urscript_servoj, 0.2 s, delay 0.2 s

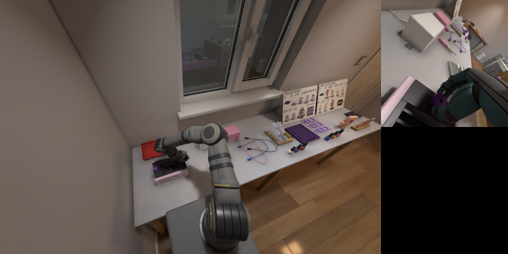R joints 22 67 54 97 101 -90 -16, 453 37 90, 1 0 -100, -18 -98 0, 21, tips 12 22 104, 20 55 105, 5 56 105. Torso joints 583. Base. Camera 16 133 818, 68 -24 -70, -33 -94 0
servoj([0.3846, 1.1758, 0.9500, 1.6846, 1.7667, -1.5693, -0.2748])
rq_move(189)
set_thumb([0.012, 0.022, 0.104])
set_index([0.020, 0.055, 0.105])
set_middle([0.005, 0.056, 0.105])
set_torso([0.583])
set_base([0.000, 0.000, 0.0000])

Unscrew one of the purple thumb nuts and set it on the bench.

servoj([0.6009, 0.9452, 0.9198, 2.1850, 1.1624, -1.0885, -0.8060])
rq_move(236)
set_thumb([0.016, 0.041, 0.098])
set_index([0.019, 0.046, 0.103])
set_middle([0.005, 0.048, 0.102])
set_base([0.000, 0.000, -0.0005])
